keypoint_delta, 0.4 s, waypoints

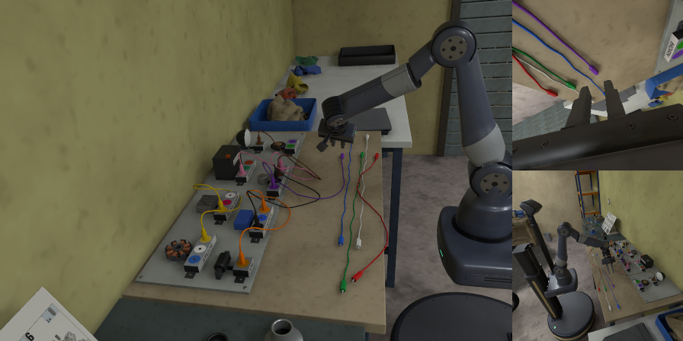R 211 595 1272, 14 76 64, -92 -15 37, 21. Base. Camera 684, -5 46 88, 99 11 0

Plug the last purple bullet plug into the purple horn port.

R514559517509466532504478519 B500500500
